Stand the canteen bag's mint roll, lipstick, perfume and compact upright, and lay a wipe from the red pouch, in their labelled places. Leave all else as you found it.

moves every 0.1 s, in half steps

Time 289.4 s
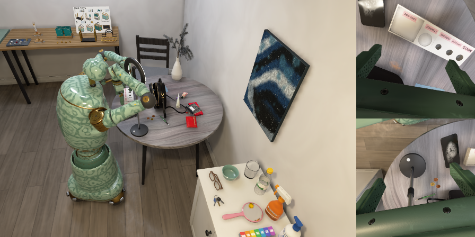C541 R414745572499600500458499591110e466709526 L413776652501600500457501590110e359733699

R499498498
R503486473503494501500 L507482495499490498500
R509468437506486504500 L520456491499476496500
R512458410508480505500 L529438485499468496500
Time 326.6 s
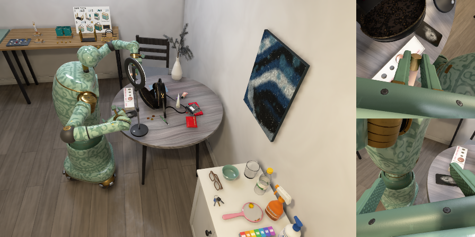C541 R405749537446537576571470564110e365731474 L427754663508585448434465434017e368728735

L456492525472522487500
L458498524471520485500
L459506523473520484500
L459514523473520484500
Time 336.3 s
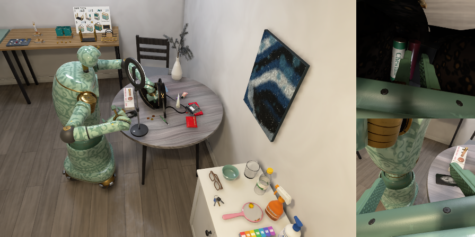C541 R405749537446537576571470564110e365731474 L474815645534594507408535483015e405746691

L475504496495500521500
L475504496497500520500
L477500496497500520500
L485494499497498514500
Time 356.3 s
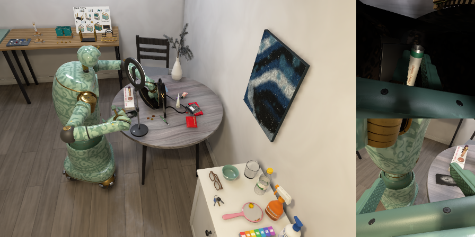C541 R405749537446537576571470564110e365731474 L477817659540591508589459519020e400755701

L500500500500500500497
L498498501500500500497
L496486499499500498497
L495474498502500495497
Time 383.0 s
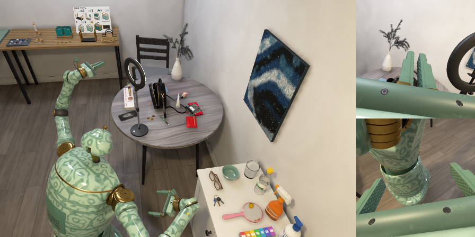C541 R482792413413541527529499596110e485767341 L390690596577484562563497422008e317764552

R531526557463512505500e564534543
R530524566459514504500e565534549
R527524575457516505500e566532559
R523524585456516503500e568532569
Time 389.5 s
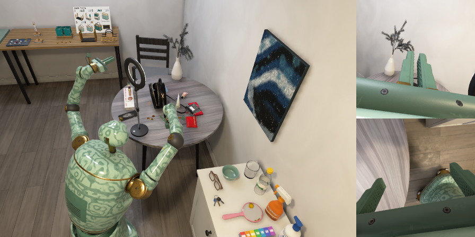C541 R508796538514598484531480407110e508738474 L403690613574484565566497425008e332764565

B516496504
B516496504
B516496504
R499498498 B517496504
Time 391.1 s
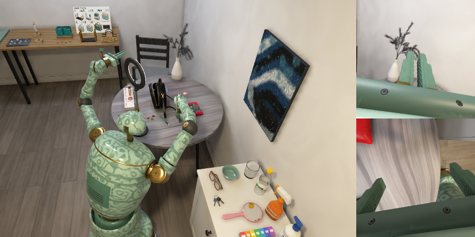C541 R525796563515598485535480409110e529738500 L417690633571484569569497428008e348764583

B517496504
B517495504
B516495504
B516496504
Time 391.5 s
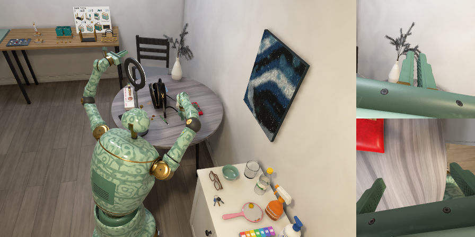C541 R530796570515598485537480409110e534738507 L421690638570484570570497429008e352764587

B516496503
B515496503
B515496504
B515497504
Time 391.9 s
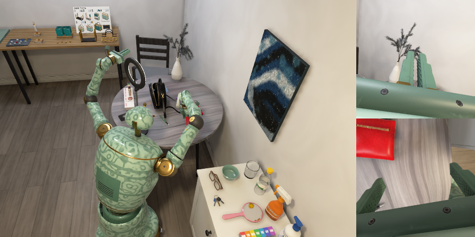C541 R534796576516598485538480409110e538738513 L424690643569484571571497430008e356764591

B514497503
B514496503
B514496503
B513497503
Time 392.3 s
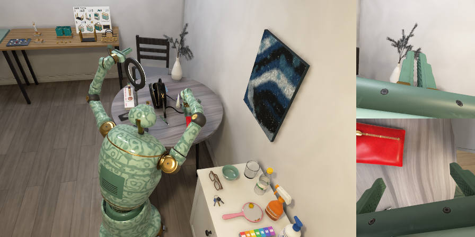C541 R537796582516598485538480410110e542738518 L427690648568484571572497430008e359764595

B512497503
B512497503
B511497503
B511497502
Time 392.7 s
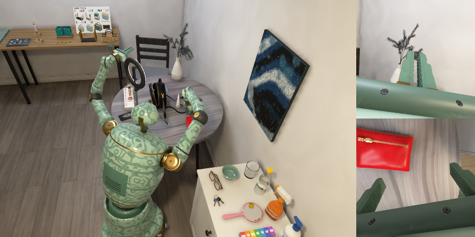C541 R540796587516598485539480410110e546738523 L429690651568484572572497431008e362764598

B510497502
B509498502
B509498502
B509498502
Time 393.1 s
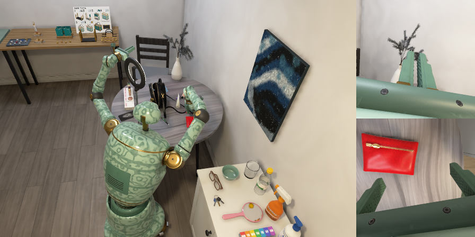C541 R542796590516598486540480410110e548738527 L431690654567484572573497431008e364764601

B508498502
B506498502
B506499502
B506499501
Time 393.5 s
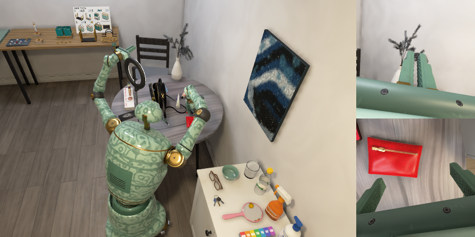C541 R543796592516598486540480411110e550738530 L432690656567484573573497432008e366764602

B505499501
B504499501
B503499501
B502499500
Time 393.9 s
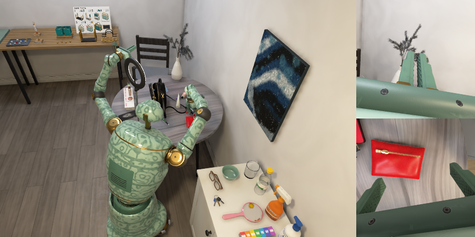C541 R545796594516598486540480411110e551738532 L432690658567484573573497432008e367764604

hold
B501500500
hold
hold
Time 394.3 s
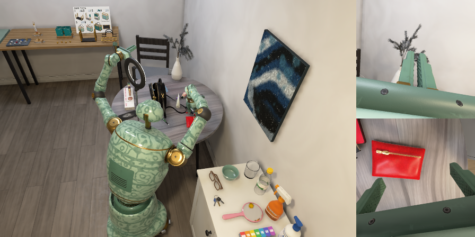C541 R545796595516598486540480411110e552738532 L433690658567484573573497432008e367764604

hold
hold
hold
R502476512506510504475 L545512488497508510519
R506454523509522507460 L592524477492518518538
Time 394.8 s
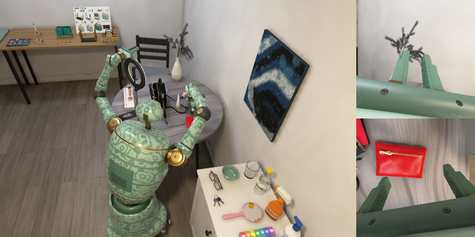C541 R545793597513598488536483408075e551737532 L439692656571489570570499429037e368763605

R510454528512526509470 L611528470490520521500
R508468529512526509500 L607528472491520522519
R506492530512526509500 L602528471491520522500
R506514530512526509500 L602530471490520521518
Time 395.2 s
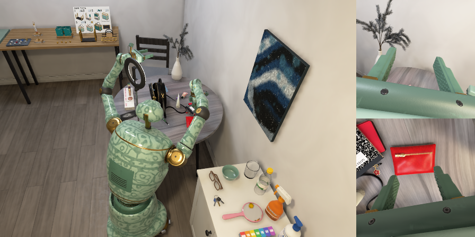C541 R547789603505600494517493402060e550738534 L463699650581506559559504419078e380758609

R508530529512526509500 L600538470492520520500
R508536527512524509500 L593542468492518520517
R504524518508514505500 L583548466492518518500
L576552464492516518500
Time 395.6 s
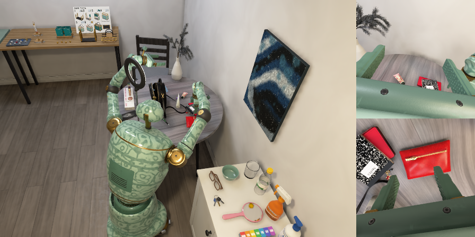C541 R549795608500600500504500400060e553744536 L481708644586520548547507412100e391755612

L569560462493516515500
L565568462495514515500
R499500498 L558576460495514515500
L551580458494514513500
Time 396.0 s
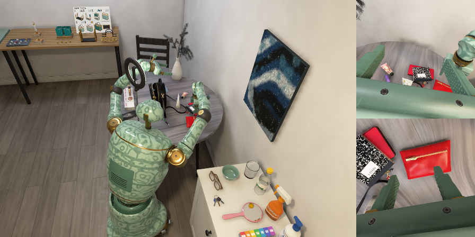C541 R549795608500600500504500400060e553744535 L497725635587533536535507407100e398758614

L546584456494512513500
L541590455494512513500
L539592456496512512500
L539594456496510512500
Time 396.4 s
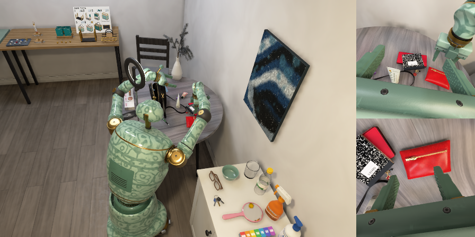C541 R549795608500600500504500400060e553744535 L506745626586543527527507404100e401765616

L539594454494510513500
L539592454494512513500
L537592457495512510500
L539594456495512510500
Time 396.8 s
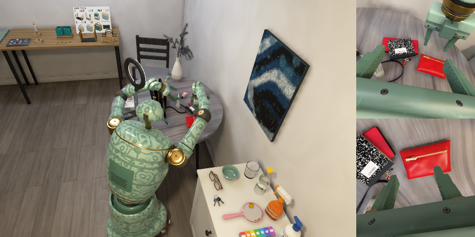C541 R549795608500600500504500400060e553744535 L515766616584551518518505402100e406773617

L539592454494512513500
L537592455494510513500
L537592455496510512500
L537592455496512512500
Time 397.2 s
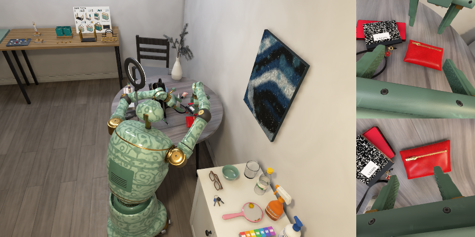C541 R549795608500600500504500400060e553744535 L524787606580559509510502400100e413781618

L537592455495512510500
L534586458495510510500
L520552474
L505516490499502503500
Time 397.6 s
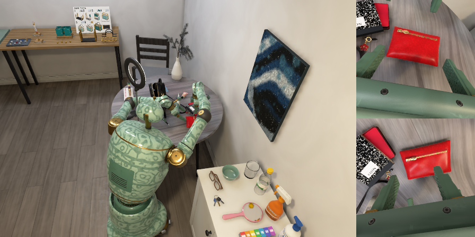C541 R549795608500600500504500400060e553744535 L529802600577564503504500400100e420789616

L499498498
hold
R500506500500500500493 L504502499500500500497
R501536508 L525524497
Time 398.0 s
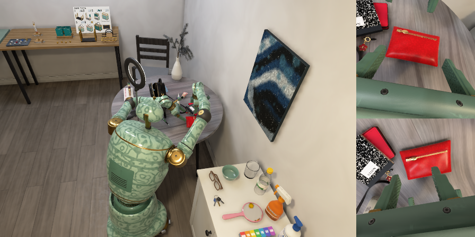C541 R549795608500600500504500400053e553744536 L530802599577564502503500400097e421789616

R504568516500502500493 L548546497
R505586519 L548560497
R502580518 L533558497502500499500
R499546509 L516548496
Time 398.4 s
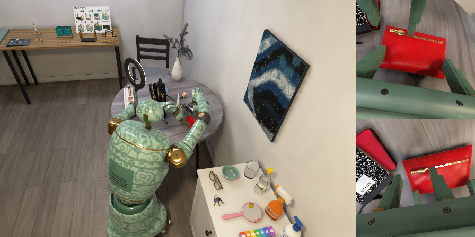C541 R549814612500600500503500400046e554754540 L540815599577564502503500400096e428795614

L506534498
L499522498
hold
hold
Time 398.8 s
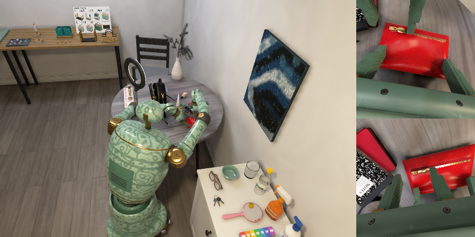C541 R549814612500600500503500400046e554755540 L540817599578563503503500400096e428798613

hold
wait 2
R503498501
hold
R501500502 L500514500
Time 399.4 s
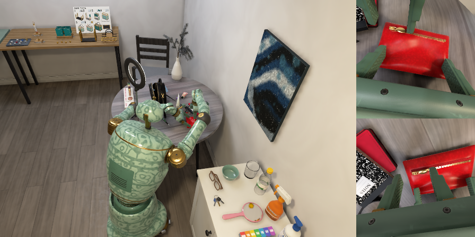C541 R550814612500600500503500400046e554755540 L540817599578563503503500400096e428798613

hold
hold
hold
R500514500
R501528502
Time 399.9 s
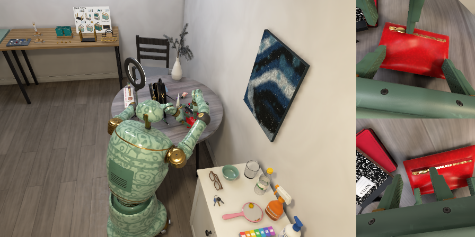C541 R549815612500600500503500400046e554756540 L540817599578563503503500400096e428798613

R502522510
R500504517
R499488515
R499478509500500500460 L499514498
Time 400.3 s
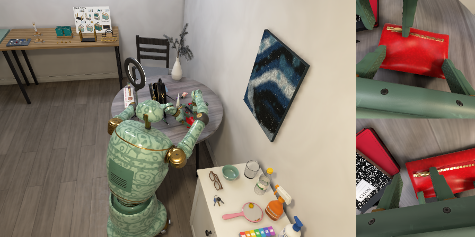C541 R550817614500600499503499400047e552758543 L540817599578563503504500400096e428798613

R499480498502500499460
R498490490502500499465
R501494491
hold
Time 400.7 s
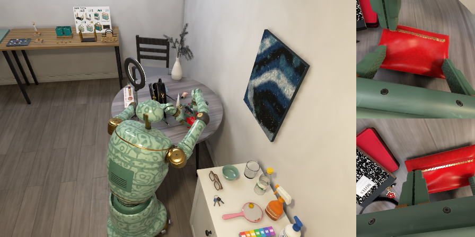C541 R549814613500600500503500400001e553756541 L540817599578563503504500400095e428798613

hold
hold
R501498472
R502498442
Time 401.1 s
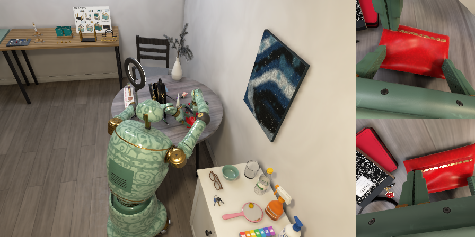C541 R549814611500600500503500400001e555754539 L540817599578563503504500400096e428798613

R504498428
R504500428498500501500
R502498429
R501498434
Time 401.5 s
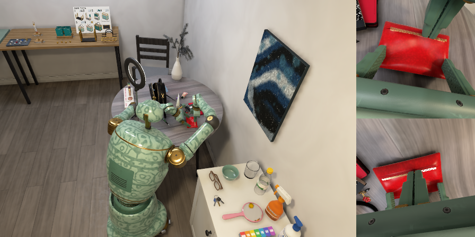C541 R550814596500600501503501400001e567750526 L540817599578563503503500400096e428798613

R502498459
R502500487
hold
hold
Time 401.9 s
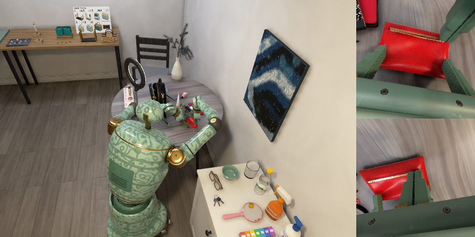C541 R550814591500600500503500400001e570749522 L540817599578563503503500400096e428798613

R500500500500500500515
hold
hold
hold
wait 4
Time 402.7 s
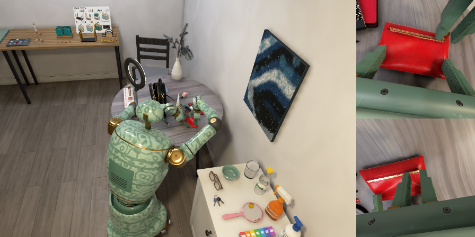C541 R550814590500600500503500400016e570749522 L540817599578563503503500400096e428798613

R497496499
R489484500
R479474501
R476480509
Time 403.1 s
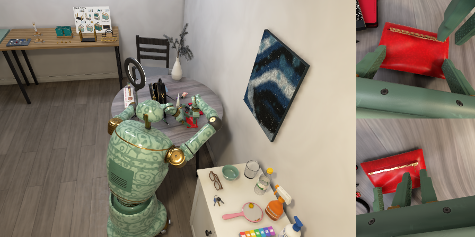C541 R547810591500600500503500400016e569747522 L540817599578563503503500400096e428798613

R482492519499500503493
R490508531499500515500
R497520537499500528486
R498524537498500530500
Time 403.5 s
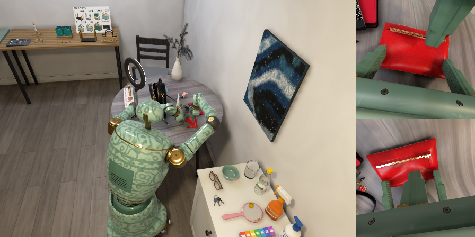C541 R545812598486599499503500400000e567751527 L540817599578563503503500400096e428798613

R499526532499500528500
R501528521500500517500
R505532509500500506500
R511520502501500502500
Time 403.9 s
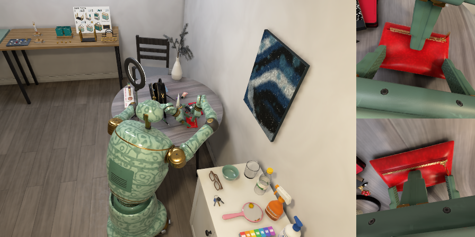C541 R545818601476597499503499400000e567759531 L540817599578563503503500400096e428798613

R520508501501500502500
R522502501501500502500
R520502501501500504500
R520500501500500517500
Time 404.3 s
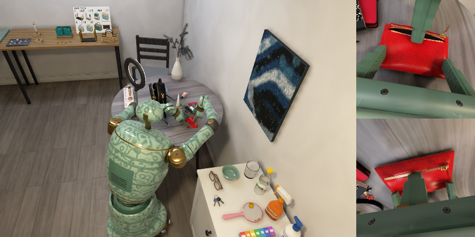C541 R549819602472596499504500400000e568760530 L540817599578563503503500400096e428798613

R520500501498500530500
R520500501499500532500
R517500500500500530500
R517500500499502528500
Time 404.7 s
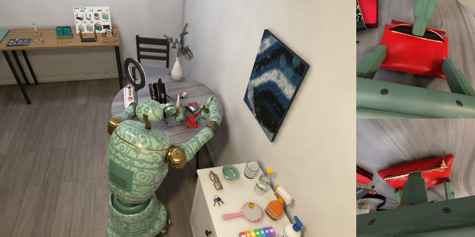C541 R552818601450587498503500400000e569766531 L540817599578563503503500400095e428798613

R515500501499502526500
R511500500500500517500
L496514499499500504490
L496514499499500504490
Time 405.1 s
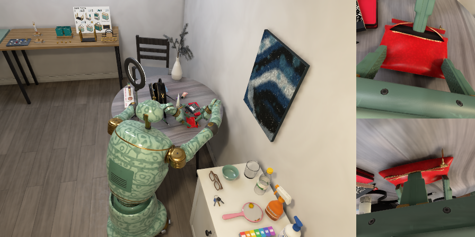C541 R553818601441580498503500400000e568770532 L540817599578562502503500400087e428798613

L496514499500500506490
L496514499500500506490
hold
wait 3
R507504502500500500500 L496514501499500504496
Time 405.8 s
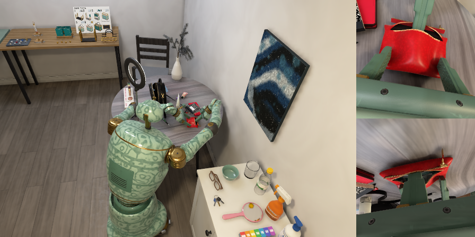C541 R553818601441580498503500400000e568770532 L540817599578562502503500400079e428798613

R511504502499500504500 L496514501499500504509
R511506502
hold
R508504499
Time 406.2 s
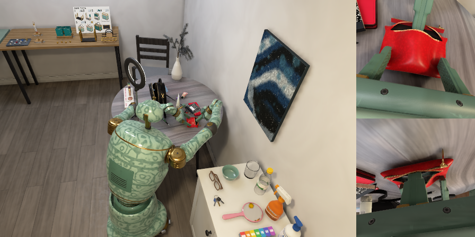C541 R554818602438579498503500400000e567771534 L540817599578562502503500400080e428799613

hold
hold
R500500500500500500500 L500500500500500500500
hold
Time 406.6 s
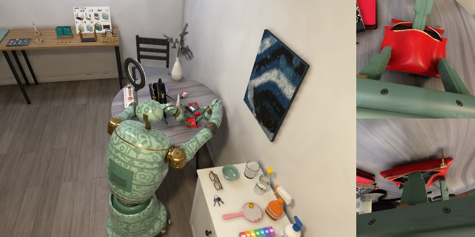C541 R553818602438578498503500400000e568771533 L540817599578562502503500400080e428799613

R504502501 L498504501
hold
hold
hold
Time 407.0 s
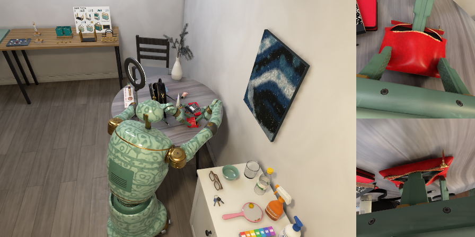C541 R553818602437578498504500400000e568771533 L541816599579561502503500400079e428799613

R508510499501500496500 L494516500498500507500
R513516500499502492500 L489524500498498511500
L490524502
R509510501 L492522501
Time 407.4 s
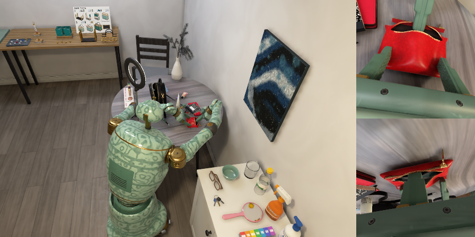C541 R554818601439580498503500400000e568771533 L541817599578563503503500400079e428798613

hold
L492522501499500509500
hold
hold
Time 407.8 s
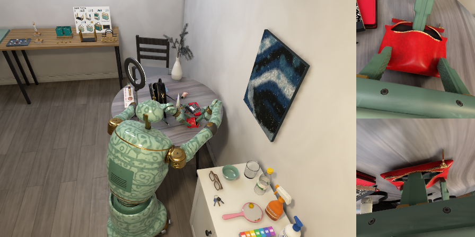C541 R554819602439579498503500400000e567771533 L541817599578563502503500400079e428798613

R502508499
R496508499
R492504501500500500500
R490500502499500504500 L492522501499500509516
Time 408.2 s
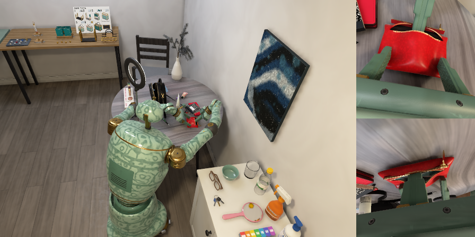C541 R552818602439579499503500400000e568771533 L540817599578563502503500400079e428798613

R489496500499500509500
R491496499498500511524
R494498500498500513500
R494500500500500513500
